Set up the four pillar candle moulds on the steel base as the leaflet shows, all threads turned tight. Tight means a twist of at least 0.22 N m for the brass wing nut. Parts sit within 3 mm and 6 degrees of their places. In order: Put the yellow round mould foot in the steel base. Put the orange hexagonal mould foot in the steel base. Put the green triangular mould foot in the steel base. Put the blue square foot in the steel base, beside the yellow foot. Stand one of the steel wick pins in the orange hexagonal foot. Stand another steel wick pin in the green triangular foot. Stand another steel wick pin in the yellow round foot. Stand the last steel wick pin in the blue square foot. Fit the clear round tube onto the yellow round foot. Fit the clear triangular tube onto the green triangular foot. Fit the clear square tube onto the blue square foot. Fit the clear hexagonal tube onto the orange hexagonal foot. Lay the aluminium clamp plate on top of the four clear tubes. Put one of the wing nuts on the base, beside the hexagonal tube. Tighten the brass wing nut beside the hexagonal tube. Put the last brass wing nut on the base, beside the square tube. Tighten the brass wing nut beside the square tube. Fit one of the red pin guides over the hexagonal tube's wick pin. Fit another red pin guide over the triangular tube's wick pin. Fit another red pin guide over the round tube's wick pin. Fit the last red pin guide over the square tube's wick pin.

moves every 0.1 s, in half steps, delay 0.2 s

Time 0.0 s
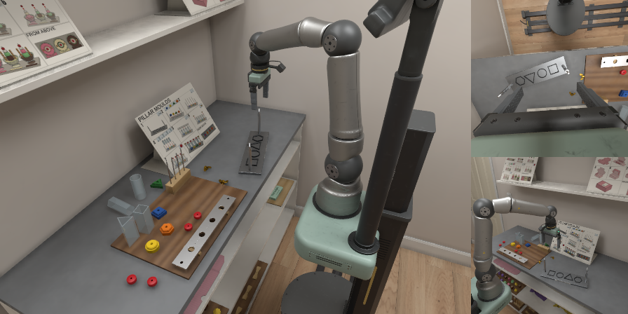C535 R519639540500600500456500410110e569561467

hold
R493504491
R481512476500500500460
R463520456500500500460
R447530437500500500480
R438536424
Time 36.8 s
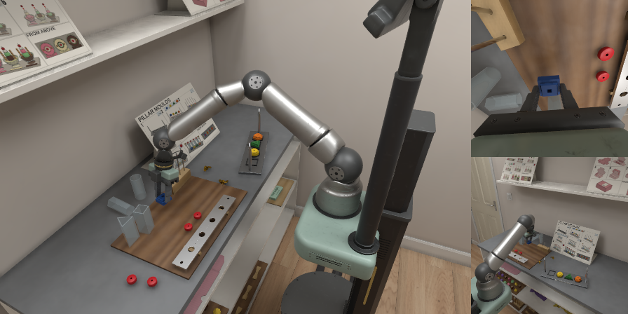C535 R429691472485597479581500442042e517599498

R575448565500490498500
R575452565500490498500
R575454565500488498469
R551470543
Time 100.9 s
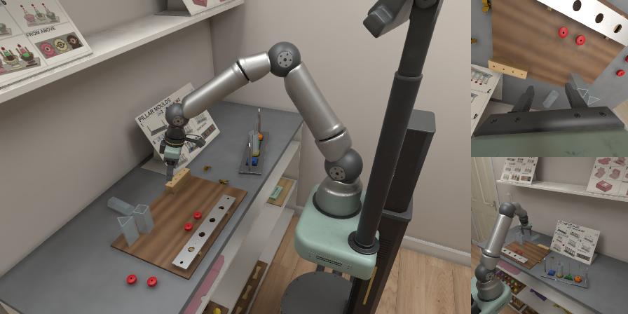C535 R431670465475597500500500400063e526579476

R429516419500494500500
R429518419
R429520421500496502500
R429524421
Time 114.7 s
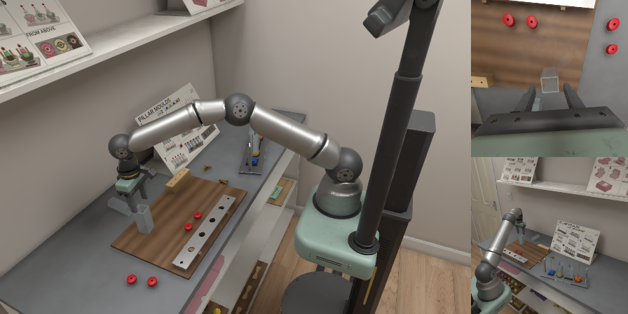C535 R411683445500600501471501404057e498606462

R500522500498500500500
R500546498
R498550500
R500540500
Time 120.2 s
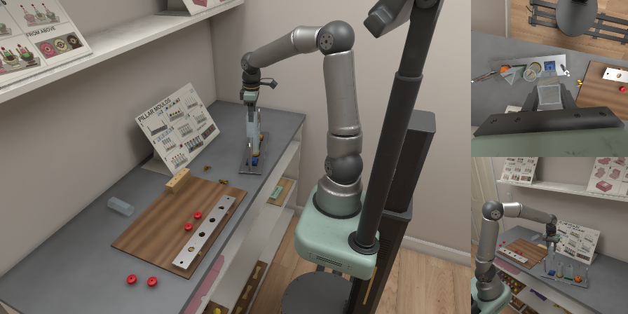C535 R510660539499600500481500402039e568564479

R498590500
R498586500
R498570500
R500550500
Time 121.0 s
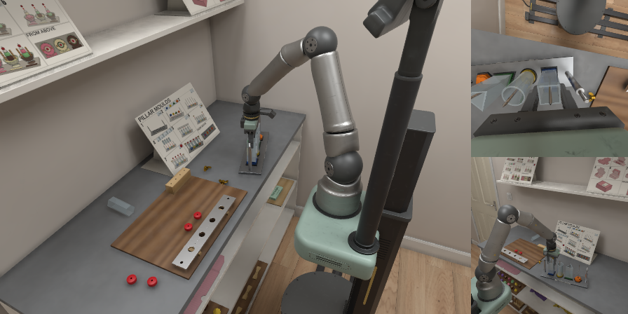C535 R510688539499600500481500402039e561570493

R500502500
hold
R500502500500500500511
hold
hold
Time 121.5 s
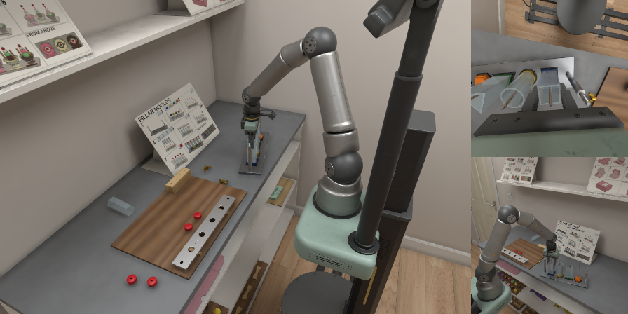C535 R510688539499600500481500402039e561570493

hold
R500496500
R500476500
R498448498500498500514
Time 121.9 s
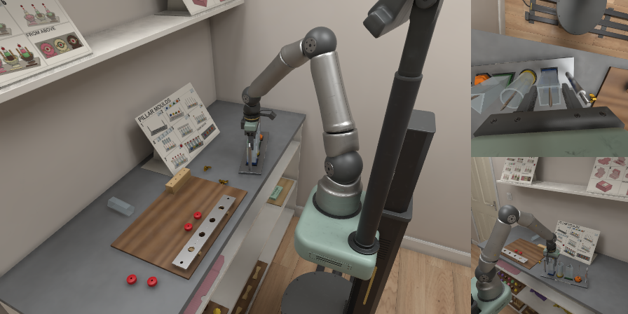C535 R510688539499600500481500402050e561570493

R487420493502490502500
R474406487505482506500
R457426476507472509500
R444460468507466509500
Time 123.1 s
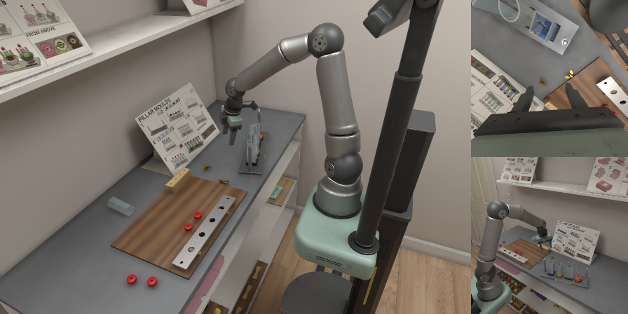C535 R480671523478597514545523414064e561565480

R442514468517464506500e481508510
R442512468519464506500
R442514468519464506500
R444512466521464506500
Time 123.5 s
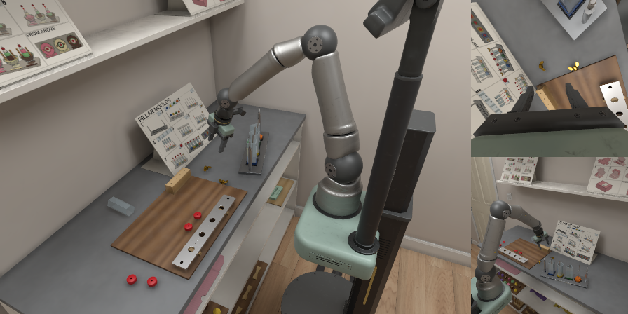C535 R469674517470594519563534431064e556567481

R442512466521466504500
R442512468523466504500
R442514468524466503500
R444512466524466503500
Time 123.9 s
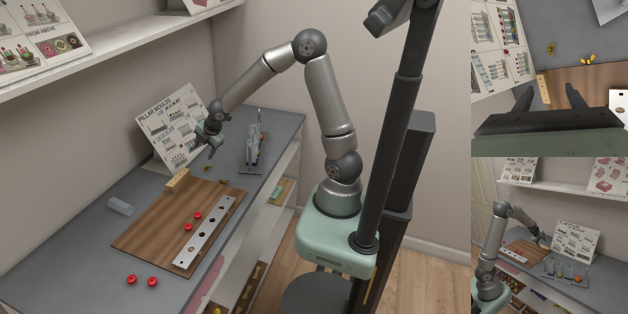C535 R454677509461588525579547460064e548569480

R442512466524468503500
R444512468524468501500
R444512468526468501500
R442510468526468501500
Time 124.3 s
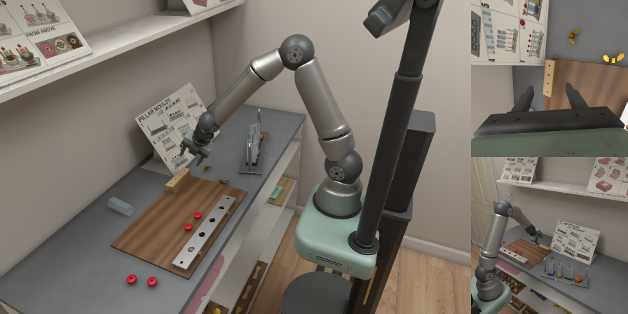C535 R443680502454583530584552486064e539572475

R442512466526470501500
R442512468528470501500
R442510466530470499500e458524480
R444510468530472499500e458526486
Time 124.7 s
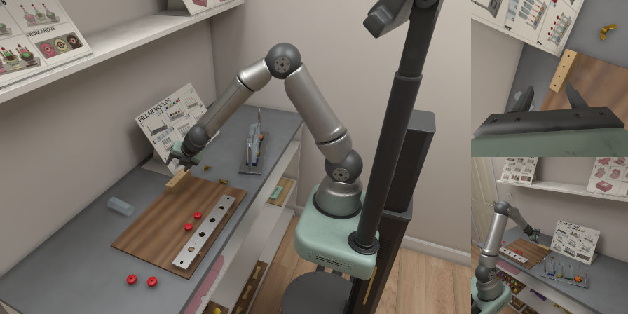C535 R429683494445576535584551522064e529576469

R444512468530472499500
R442512466532472499500
R442512466532474499500
R444510468532476499500
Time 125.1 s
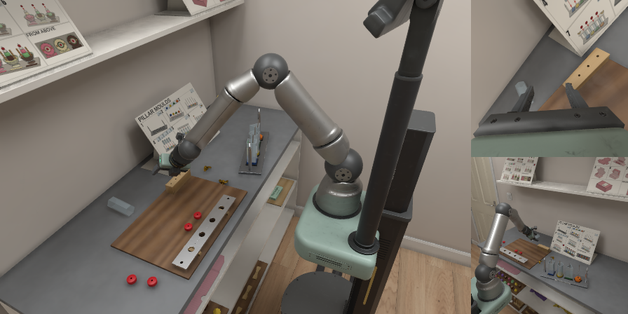C535 R418685488439569539578542546064e519582466

R444510468532476499500
R444512466534476496500
R444512466534476496500
R442512466534478496500
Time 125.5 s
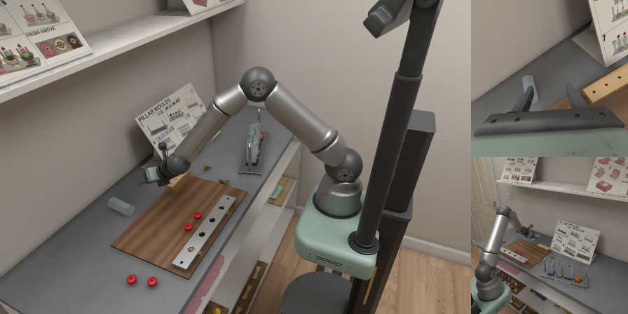C535 R404688480433560544566523571064e510590460

R434518461534480496500
R429528455532482497500
R442536464522486498500
R461536476510494499500
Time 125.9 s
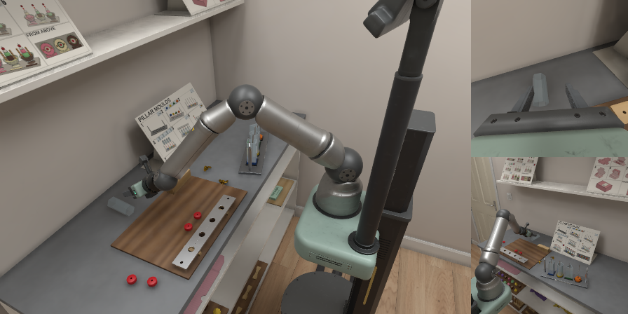C535 R389693471428551547555502583064e500601453

R483522488
R496508496
R500500502500498502500
hold
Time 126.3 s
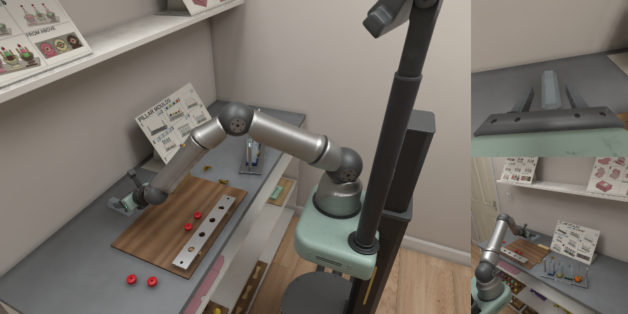C535 R386697469427550547554500584064e496608450

R500500500500500500500
hold
hold
hold
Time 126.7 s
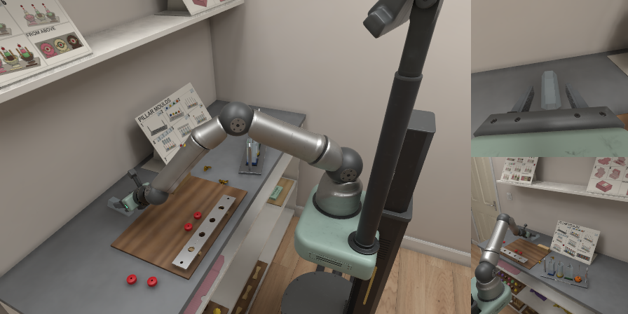C535 R386697469427550547554500584064e496608450

R500514500
R498530500
R496548500
R498554500
R500546500
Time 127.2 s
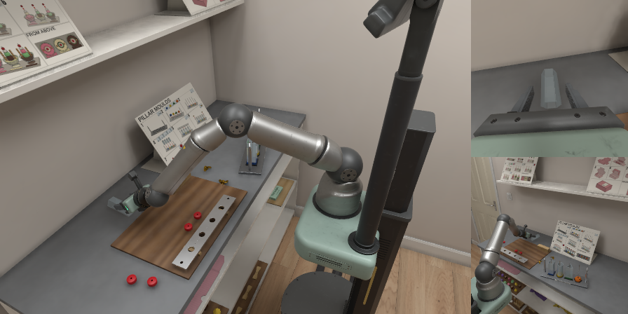C535 R385703469427550547554500584064e494612450

R500530500
R500516500
hold
hold
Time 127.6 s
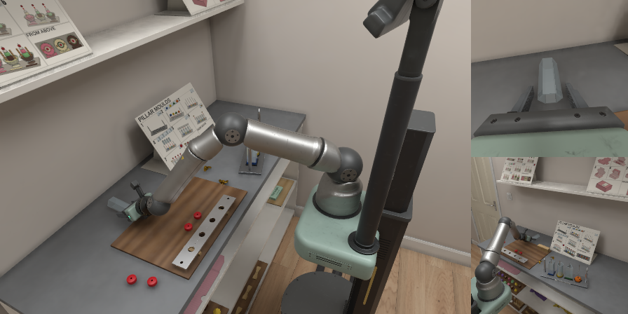C535 R385710469427550547554500584064e492617450

R500498500500498500460
R500500500500498498460
R500500500500500500460
R500500500500500500490
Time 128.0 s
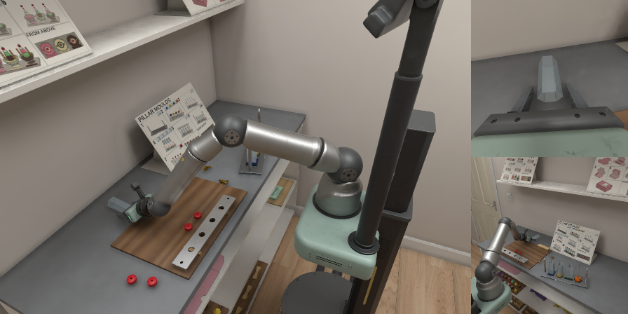C535 R385710469427550546553500585048e492617450

R500500500500500500490
R500500500500500500490
hold
hold
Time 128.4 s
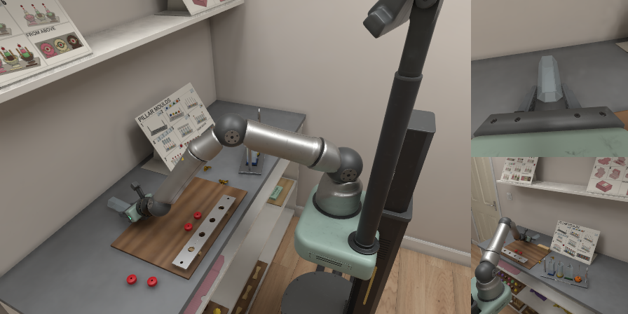C535 R385710469427550546553500585048e492617450

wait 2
R500480500
R502456500
R507426505494502501500e526446515
R513406513488504501500
R527402527480508500500
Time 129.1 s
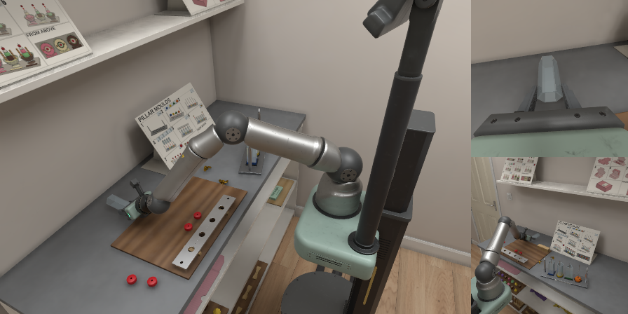C535 R386704469427550546553500585048e495610451

R538410532472510501500
R547420543468512501500
R554430553466512502500
R560444558464512500500
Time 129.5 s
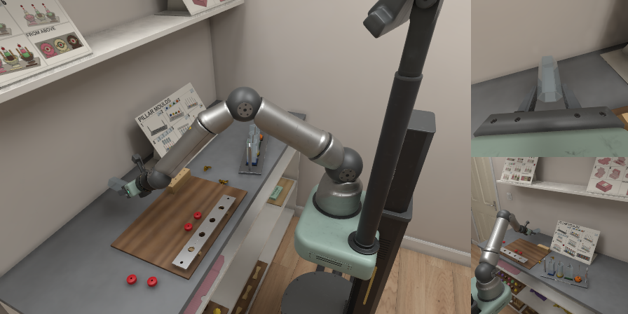C535 R392683475429557541558516580048e507593458

R567454563464514500500
R571464567466516500500
R574472569466516498500
R574480571466514498500
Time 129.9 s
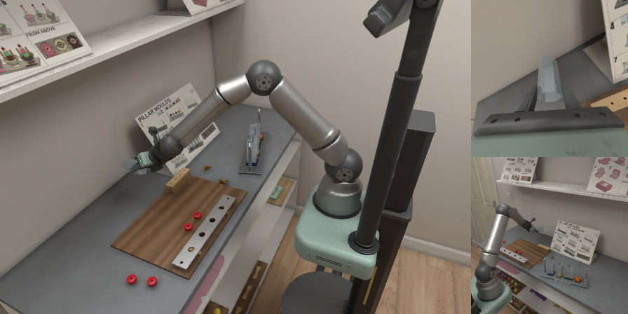C535 R406671488432566532566536566048e522580467

R572484569468516497500
R574486569467516495500
R576486571465516494500e575492581
R576484573467518495500e574498575
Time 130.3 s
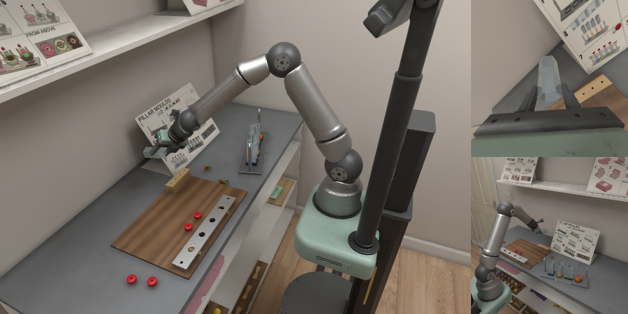C535 R422666502436573523573549547048e538574482

R571484565467516495500e574506577
R574484569467518493500e576510573
R574484571467518493500
R576482571467518491500
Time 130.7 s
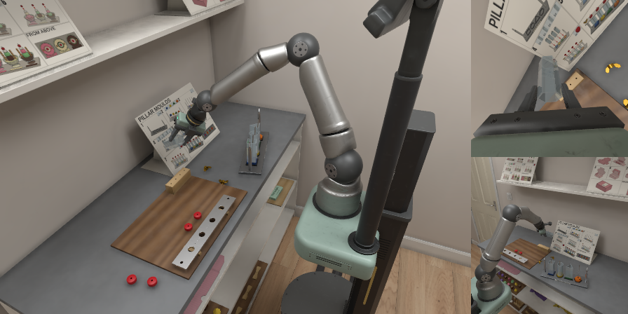C535 R439663517441580512580556524048e555574497

R576482571467520491500
R576484571469520491500
R576484571469520489500
R576482571469520489500
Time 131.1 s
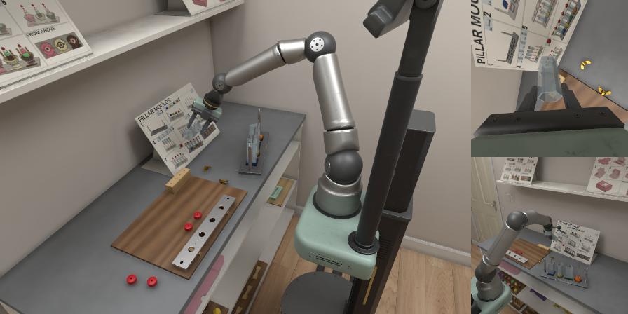C535 R458658534447585499585553496048e569577507

R576482571471520489500
R576482571470520487500
R576482571470520485500
R576482571472520485500
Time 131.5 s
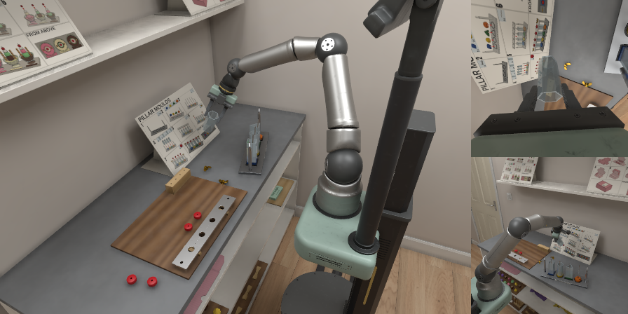C535 R472655547452587489586544474048e578581513

R576482571474520485500
R576482569474522485500
R576482569472522485500
R576484571474520485500
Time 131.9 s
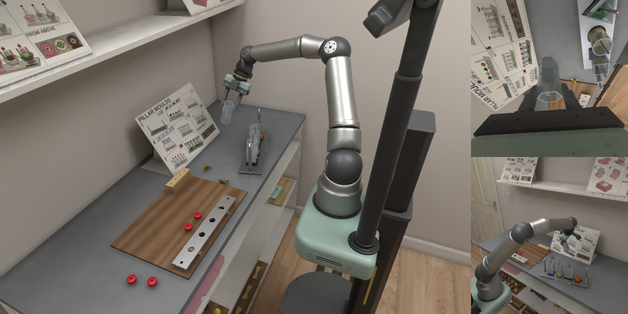C535 R489650562459588477584527453048e582586518

R576486573476518482500
R576488573480516484500
R574494571487512489500
R560504556493506495500
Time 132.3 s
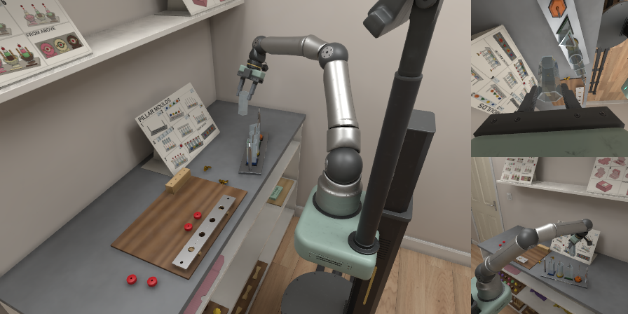C535 R507646578465587466578506437048e581594526

R538512538498502496500
R518510520
hold
R500500500500500500500
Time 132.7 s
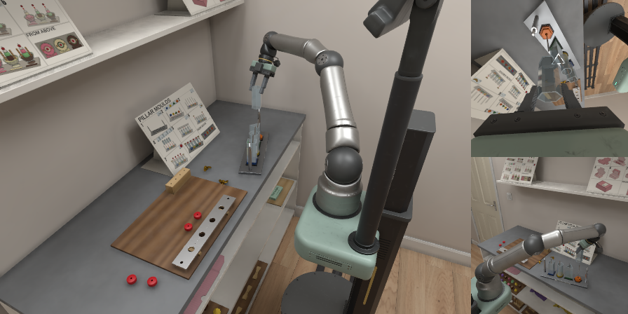C535 R518648588467587463575500434048e580601531

hold
hold
R500500500
hold
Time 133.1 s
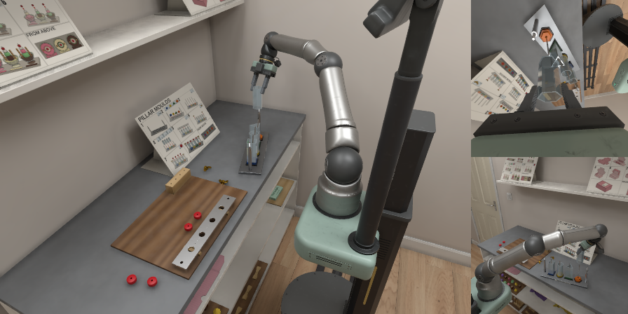C535 R518648589467587463575500434048e580601531

hold
R502516502
R504536504500498500500
R504556502
R502570500
R500582500
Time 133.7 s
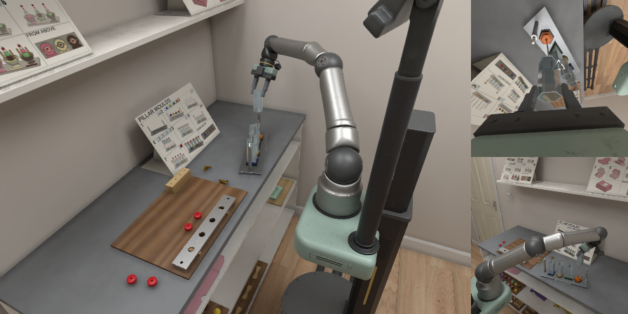C535 R519655589467587462575500434048e582602532

R498590502
R496590500
R496588500e510534519
R498572500
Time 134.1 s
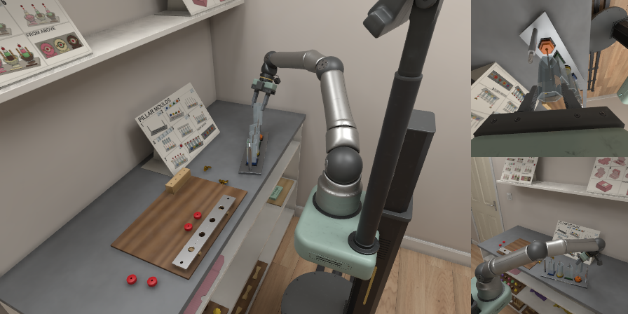C535 R519674589467587462575500434048e583608535

R500552500
R502534500
R502524500
hold
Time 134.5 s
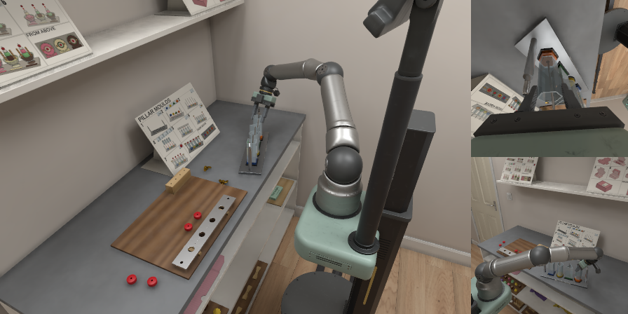C535 R519687589467587462575500434048e585613538

R500502500
hold
hold
R500504500500500500511
hold
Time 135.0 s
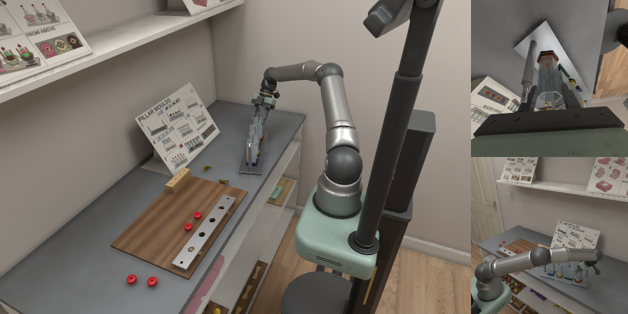C535 R519688589467587462575500434048e585613538

hold
hold
R500488500
R500468500
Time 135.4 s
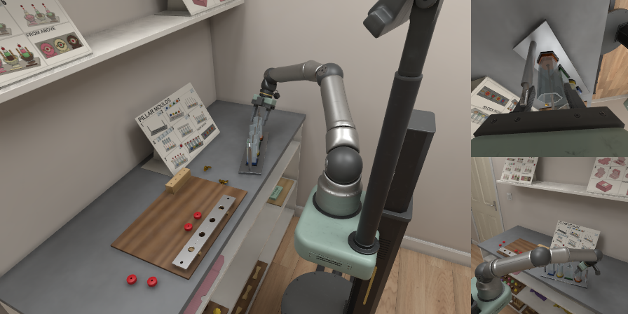C535 R519688589467587462575500434059e585613538

R497442494500500500511
R494418483502500500500
R486418459504498498500
R477436432506498495500
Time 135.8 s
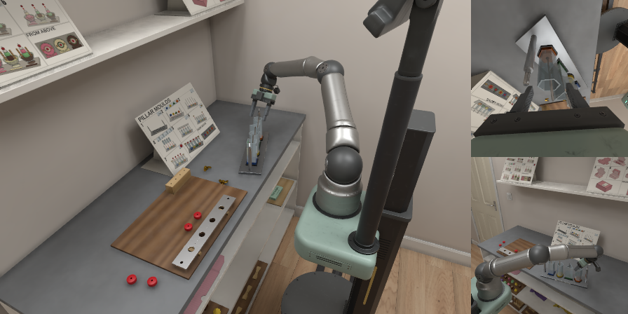C535 R518674586468587463576500434070e585607535

R471458413510498495500
R468474403514496495500
R468488401513496493500
R466498401511496493500
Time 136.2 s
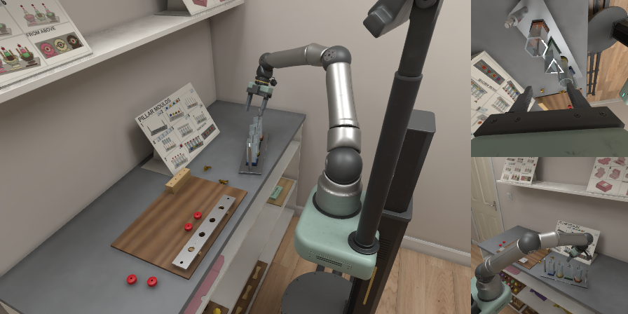C535 R512666570471591469577502436070e586590522

R468502401513494493500
R468506401513494493500e484454441
R466508401513496493500
R468508401513496493500
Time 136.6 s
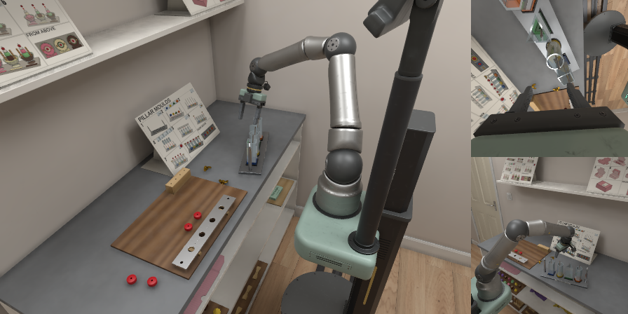C535 R503667545479595478579504439070e582577508

R465508399513494493500
R468508401511494493500
R468508403511496491500
R468508401513496491500
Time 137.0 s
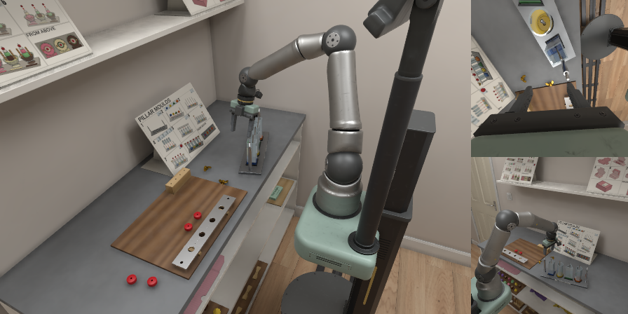C535 R495669523485598487582505443070e575569495

R466508401513496493500
R466508401513496493500
R468508401511494491500
R467508399511494491500
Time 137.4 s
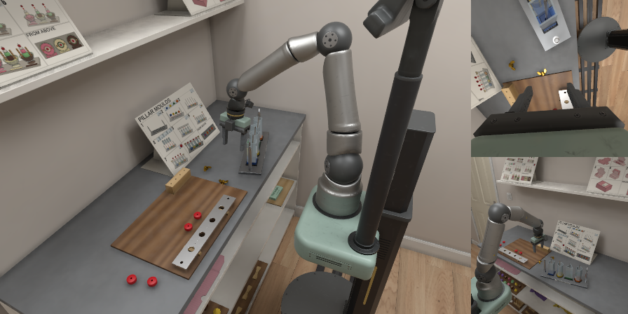C535 R489671504491600496584505445070e567565483

R466506401513496491500
R466506401513496491500
R466510401511494491500e449512497
R468512401511494493500e442516500
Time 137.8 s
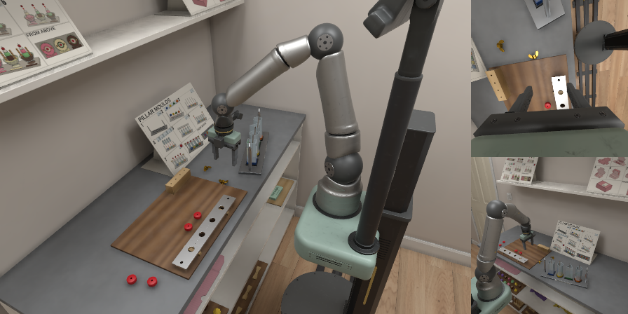C535 R481672482499600506586504449070e558565477

R468518401511496491500
R468524403511496491500
R468536407511496491500
R471546413511496491500
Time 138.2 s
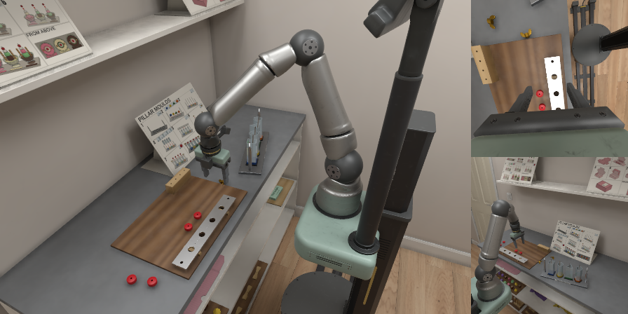C535 R473676461505599514588502453070e543570477

R474562424511496493500
R480578440508496495500
R486578459504496496500
R494564481502498498500
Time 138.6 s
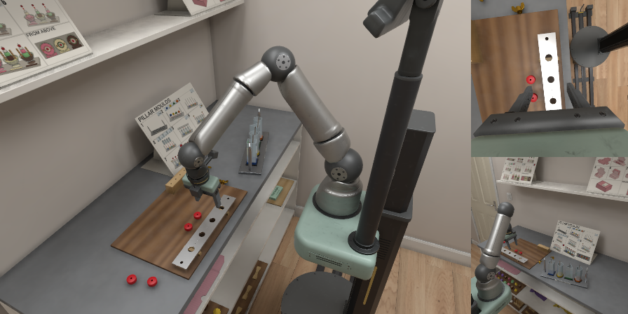C535 R467692443511597523590500456070e523580472

R499540492
R500516498
hold
hold
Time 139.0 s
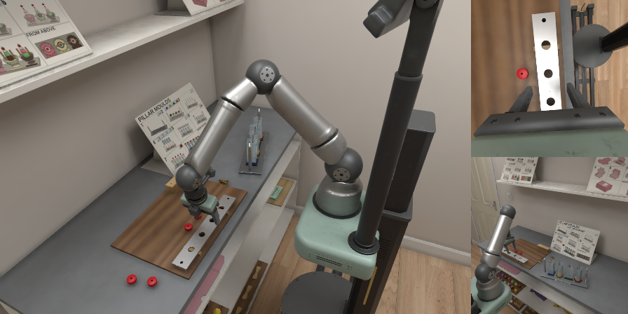C535 R467699441512597523590500456070e516586470

hold
hold
R500522500e486514505
R498544500e474526503
R498548500e474528499
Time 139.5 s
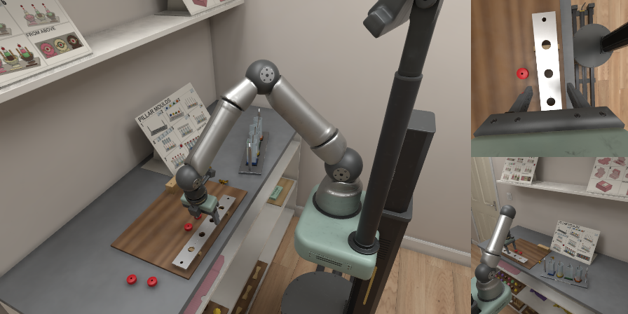C535 R467702442511597523590500456070e515587471

R500538500502502500500e480522498
R500522500
hold
R500500500
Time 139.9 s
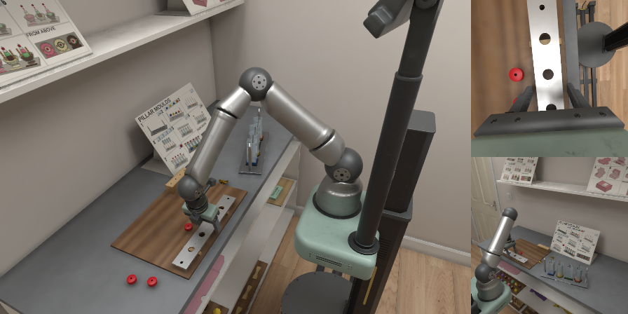C535 R466709442512596524589500455070e511591471

R500500500500500500460
R500500500500500500460
R500500500500500500460
R500500500498500500490
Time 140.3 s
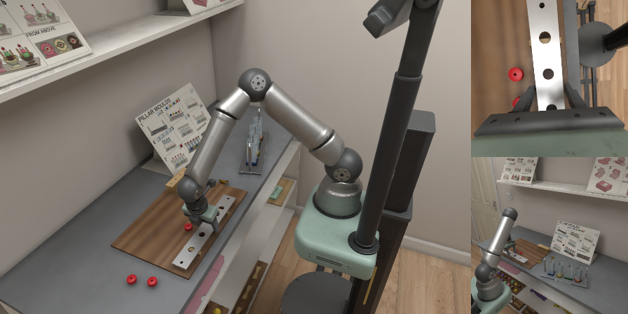C535 R466709442512596524589500455054e511592471

R500500500498500500490
R500500500500500500490
hold
hold
hold
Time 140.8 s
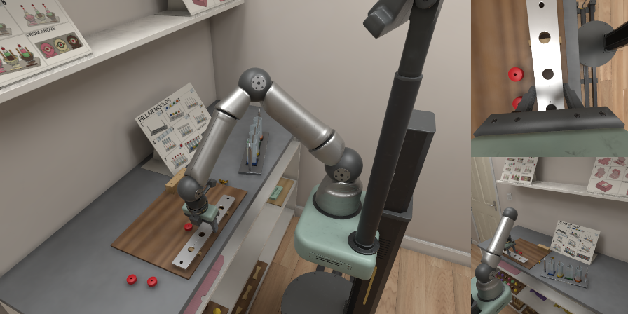C535 R466709442512597523589500455054e511591471

hold
R500484504
R503466514
R511454543500498500500
R516450573
R520454592500496500500
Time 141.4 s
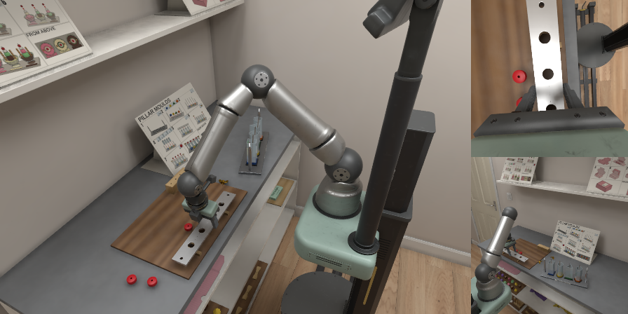C535 R467703446511596524590500456054e515587473

R520460596500496500500
R520464598500496500500
R520466598500494500500
R520468598500494500500e554478533
